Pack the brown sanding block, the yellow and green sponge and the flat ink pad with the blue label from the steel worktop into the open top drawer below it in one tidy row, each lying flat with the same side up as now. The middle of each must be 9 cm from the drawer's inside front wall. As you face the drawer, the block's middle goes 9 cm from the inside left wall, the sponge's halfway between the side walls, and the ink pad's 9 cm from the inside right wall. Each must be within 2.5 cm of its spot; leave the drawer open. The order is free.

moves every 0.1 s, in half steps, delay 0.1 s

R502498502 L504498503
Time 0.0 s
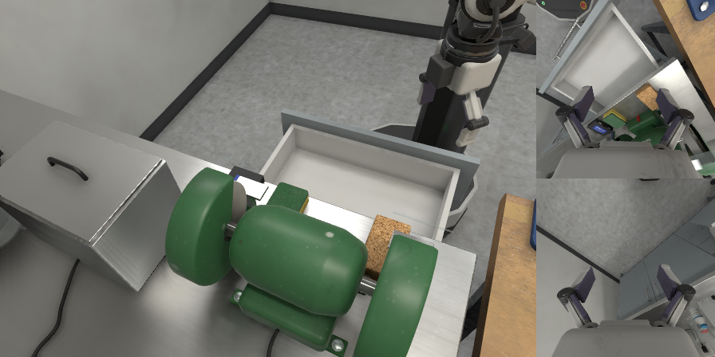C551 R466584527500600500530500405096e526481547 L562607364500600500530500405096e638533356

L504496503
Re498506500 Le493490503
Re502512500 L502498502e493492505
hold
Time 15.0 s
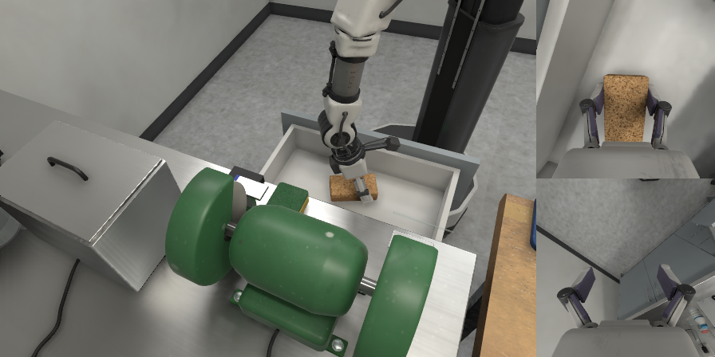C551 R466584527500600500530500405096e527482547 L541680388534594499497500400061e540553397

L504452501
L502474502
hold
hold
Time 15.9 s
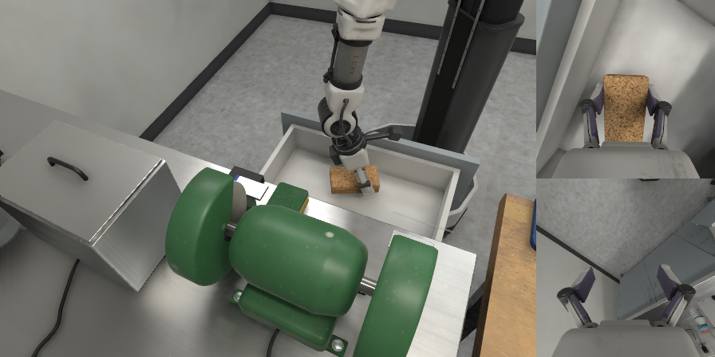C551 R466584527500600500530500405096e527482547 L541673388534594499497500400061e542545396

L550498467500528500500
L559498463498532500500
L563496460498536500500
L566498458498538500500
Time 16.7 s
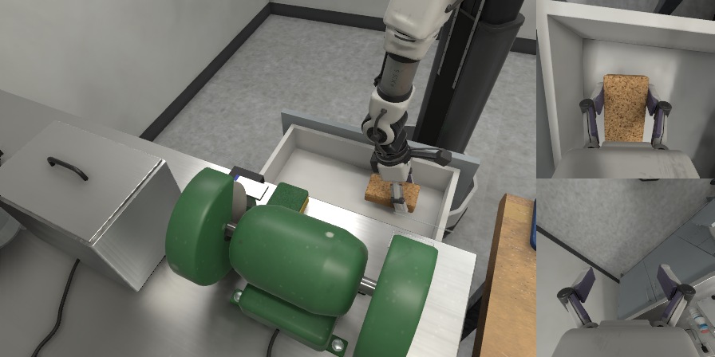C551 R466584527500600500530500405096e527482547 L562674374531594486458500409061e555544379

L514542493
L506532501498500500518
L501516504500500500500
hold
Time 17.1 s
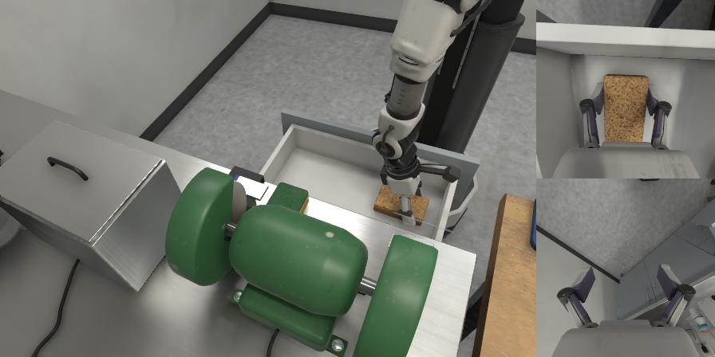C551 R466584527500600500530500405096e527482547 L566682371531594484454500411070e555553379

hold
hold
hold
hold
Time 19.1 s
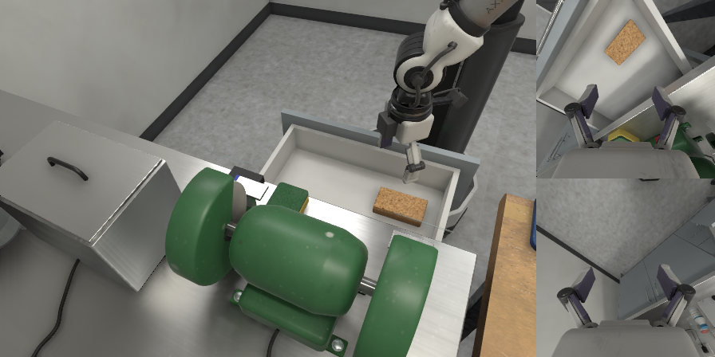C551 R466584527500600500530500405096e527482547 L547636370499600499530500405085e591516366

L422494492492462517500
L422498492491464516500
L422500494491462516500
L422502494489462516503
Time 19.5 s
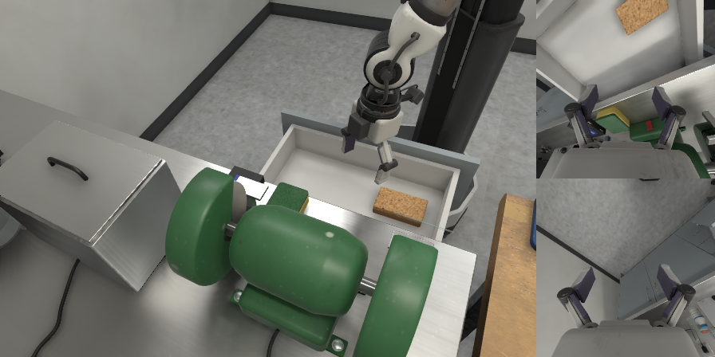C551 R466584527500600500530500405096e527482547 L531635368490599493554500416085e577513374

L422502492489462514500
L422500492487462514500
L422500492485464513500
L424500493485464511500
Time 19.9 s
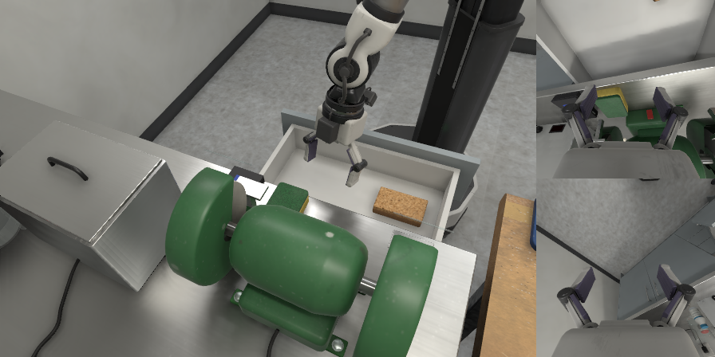C551 R466584527500600500530500405096e527482547 L515635366484597482575500434088e562514385

L434500493488468510500
L448500495488474508500
L472500498493486505500
hold
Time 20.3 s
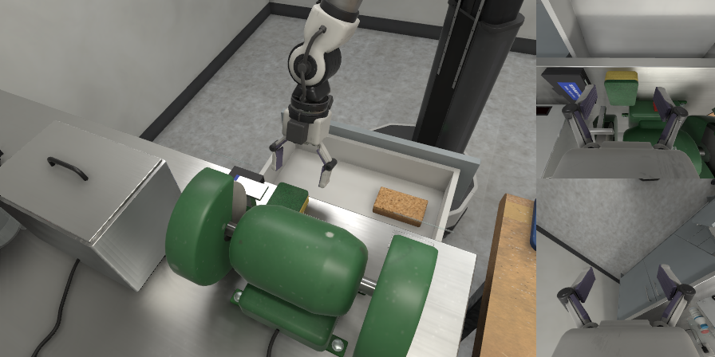C551 R466584527500600500530500405096e527482547 L500636365484594469588500453088e550519396

hold
L504498501500500502500
hold
hold
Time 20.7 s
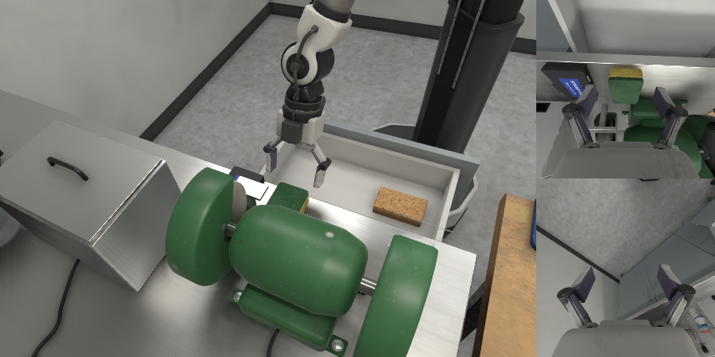C551 R466584527500600500530500405096e527482547 L500636364483593468589500454088e550519396

hold
hold
hold
L506498501
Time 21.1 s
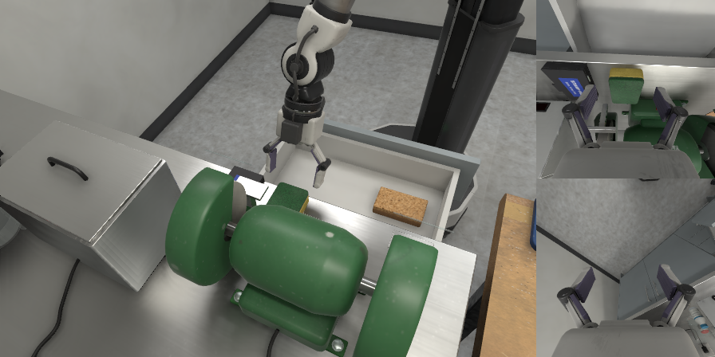C551 R466584527500600500530500405096e527482547 L500636364483593468589500454088e550519396

hold
hold
hold
L498514491
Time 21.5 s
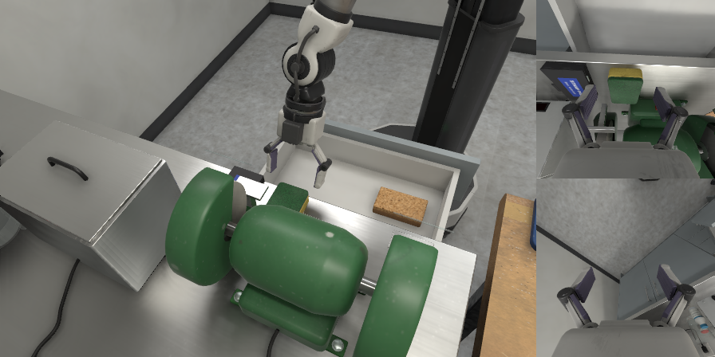C551 R466584527500600500530500405096e527482547 L500636364483593468589500454088e550519396

L492528478
L488540469
L488540469
L491534476
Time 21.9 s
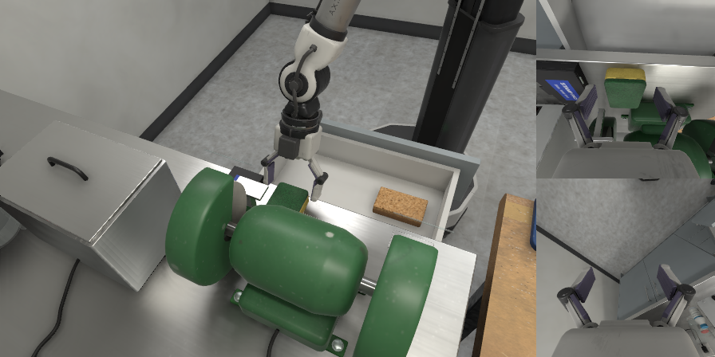C551 R466584527500600500530500405096e527482547 L497643359484594469589500454088e548527394

L493522482
L498510491
hold
hold
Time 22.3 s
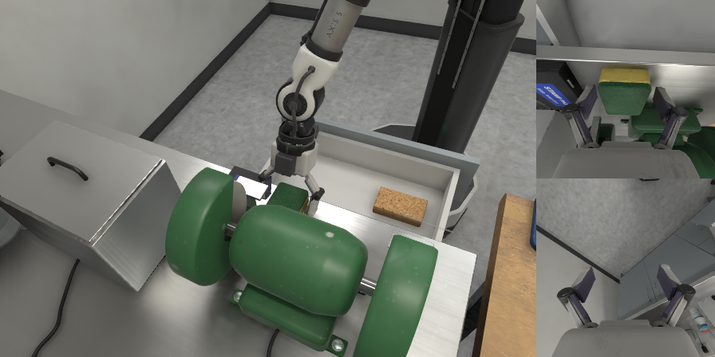C551 R466584527500600500530500405096e527482547 L496646356483593469589500454088e547531393

L504498503500500500461
hold
hold
hold
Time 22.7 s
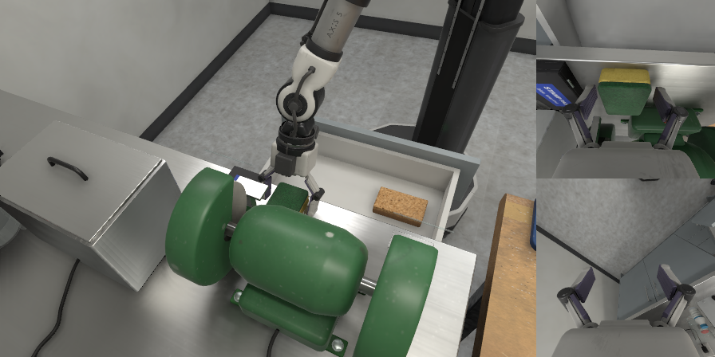C551 R466584527500600500530500405096e527482547 L496647356483594469589500454088e547531393

hold
hold
hold
L504500503498500500493
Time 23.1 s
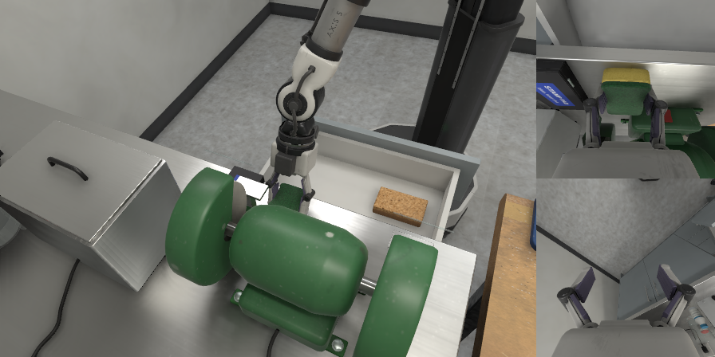C551 R466584527500600500530500405096e527482547 L496646356483593469589500454052e547531393

L504498503
L505486507
L508470512
L509452514500498500490
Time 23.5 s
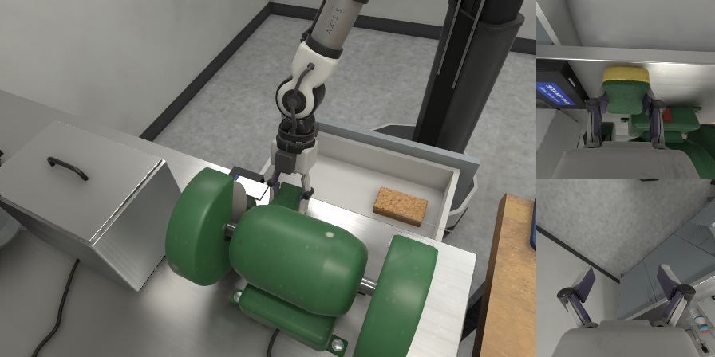C551 R466584527500600500530500405096e527482547 L496645356484593468589500454049e547530393

L511448517500500500490
L510464512500500500506
L507484507
hold
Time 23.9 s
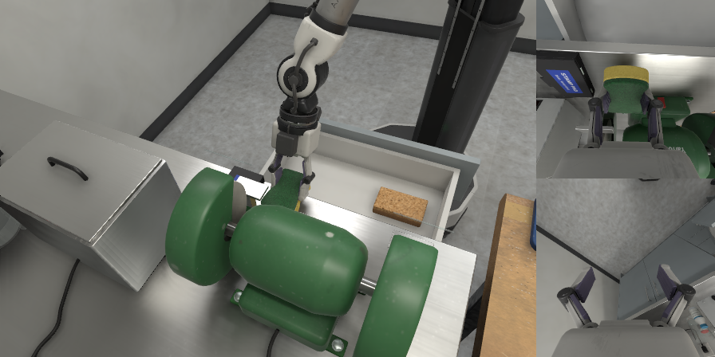C551 R466584528500600500530500405096e527482547 L498637359484593468589500454051e550522394

L502498502500500500497
L502498502
hold
hold
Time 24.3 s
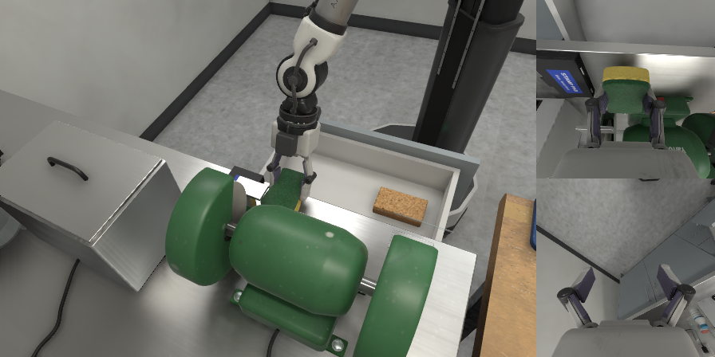C551 R466584527500600500530500405096e527482547 L497637359484593468589500454050e550522394

L516498513500488500500
L530498524500478500500
L542496535500468500500
L546496542500464500500
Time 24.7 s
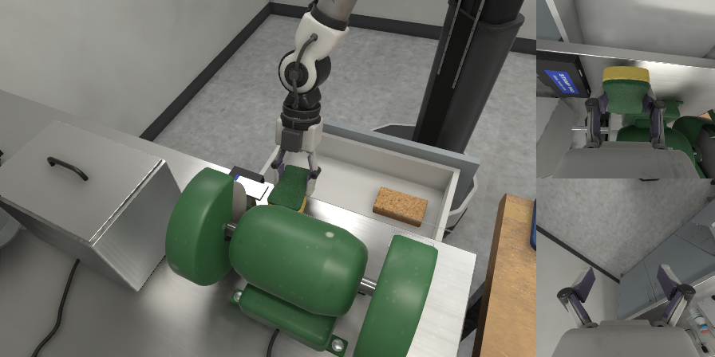C551 R466584527500600500530500405096e527482547 L502637362488593466594500466050e550520396

L552496547500460500500
L554496546500458500500
L554498546500456500500
L554498546500456500500
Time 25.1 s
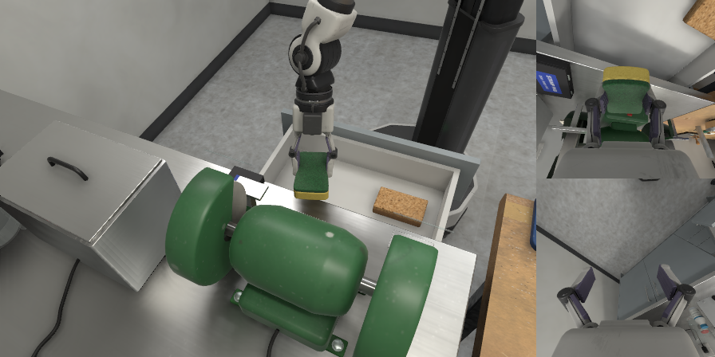C551 R466584527500600500530500405096e527482547 L512636371497593464600501494050e549515401

L554502548500458498500
L554506548500458498500
L550512545500458498500
L550520543500456500500
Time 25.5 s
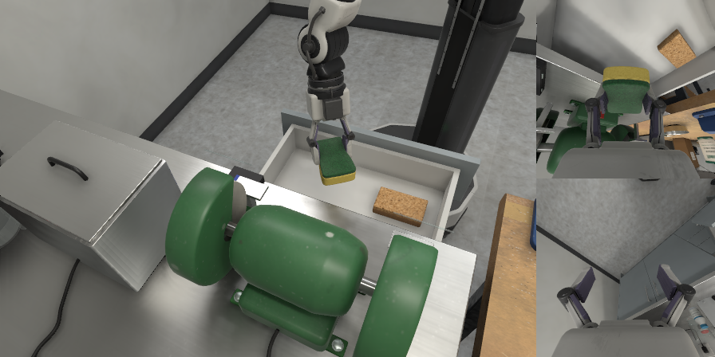C551 R466584527500600500530500405096e527482547 L520637379507593464598500519050e547514405

L547532538502458500500
L542542535502458500500
L531550527500458500500
L524556521500458500500
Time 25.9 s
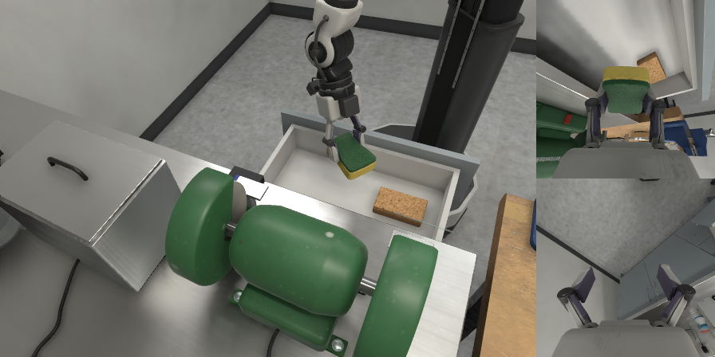C551 R466584527500600500530500405096e527482547 L529644386517593468588500547050e544517408

L517560516500458500500
L512562511502458500500
L509562506502458500500
L505564503500458500500
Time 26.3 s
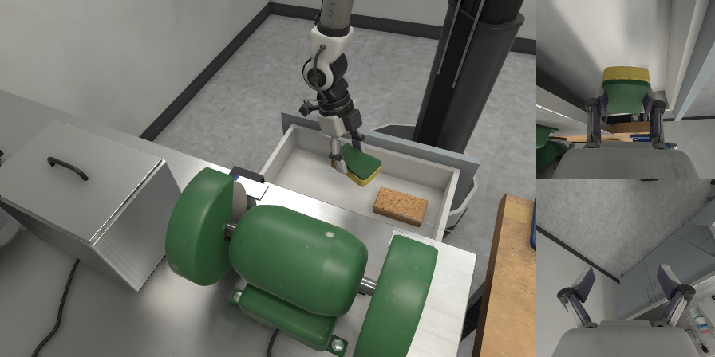C551 R466584527500600500530500405096e527482547 L531657389526593475570500571050e539528409

L504566503500460500500
L504570503500466502500
L502570502500476502500
L502566500500488502500
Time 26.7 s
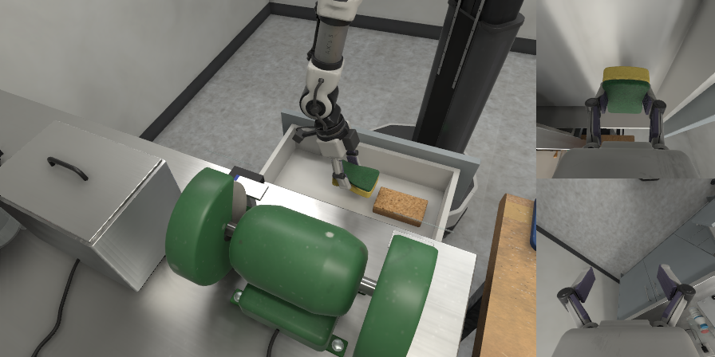C551 R466584527500600500530500405096e527482547 L532671389532593482549500587050e536542407

L502554500
L502538500500500502530
L502520502
hold
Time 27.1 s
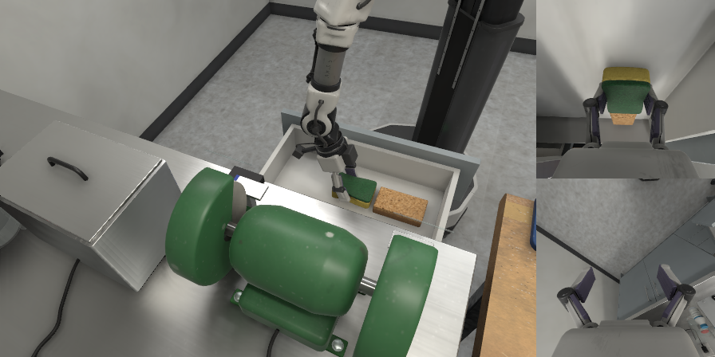C551 R466584527500600500530500405096e527482547 L532681389532593483546500589071e535555407

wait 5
L502498500
hold
hold
L502466500500502500500
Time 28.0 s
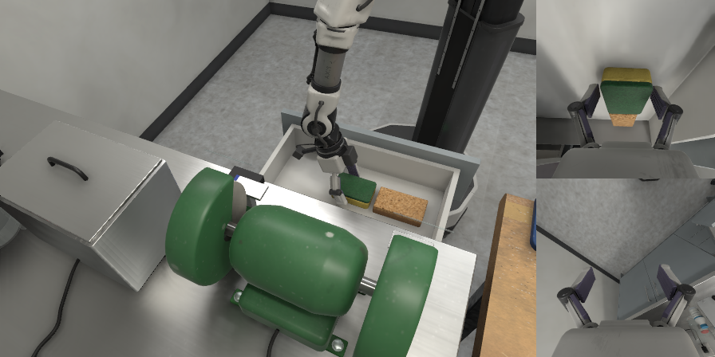C551 R466584527500600500530500405096e527482547 L532681389532593483546500589080e535555407

L500434500500508500503
L500414500502520502500
L502416500502532502500
L502418500502540502500
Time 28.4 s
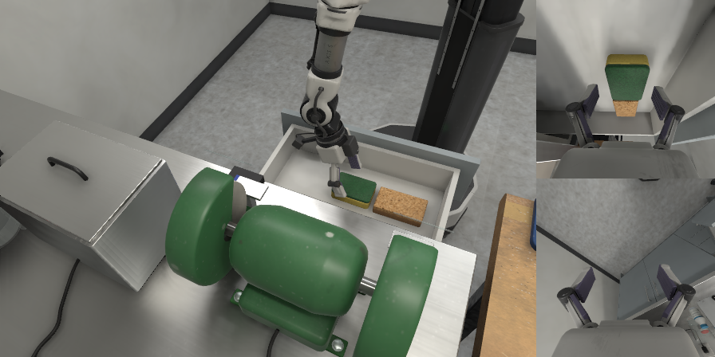C551 R466584527500600500530500405096e527482547 L531669389529594481554500584083e537540406

L496422499502542502500
L490424498504540503500
L484426497504540501503
L475430495504542501500
